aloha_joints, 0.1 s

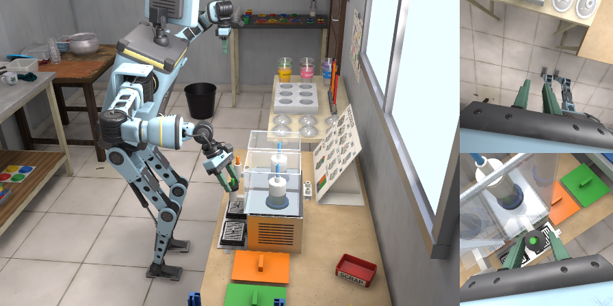R joints 108 92 -88 100 73 -61 35, 477 -614 231, 47 -19 -86, -38 -92 0, 47. L joints 142 70 -83 126 120 -111 62, 333 318 418, 0 0 -100, 0 -100 0, 25. Torso joints 436. Base. Camera 666 -1913 1109, -13 86 -50, 99 13 -3
[2.484, 1.220, -1.451, 2.191, 2.088, -1.935, 1.076, 0.23, 1.887, 1.607, -1.541, 1.739, 1.273, -1.062, 0.611, 0.43, 0.436, 0.000, 0.000, 0.000]

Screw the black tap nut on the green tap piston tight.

[2.488, 1.218, -1.449, 2.191, 2.090, -1.937, 1.078, 0.23, 1.872, 1.628, -1.522, 1.655, 1.513, -0.988, 0.121, 0.43, 0.436, 0.000, 0.000, 0.000]
